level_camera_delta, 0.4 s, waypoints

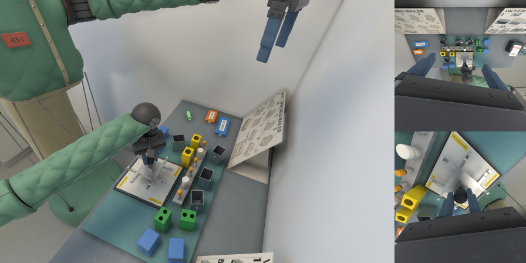R -114 599 463, 0 100 -1, -88 0 -48, 30. L 172 131 411, 0 100 0, -56 0 -83, 110. Base. Camera 740, 7 68 73, 99 -11 0

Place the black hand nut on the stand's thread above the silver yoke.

R500514498500500500491 L500500499501500500500 B500500500
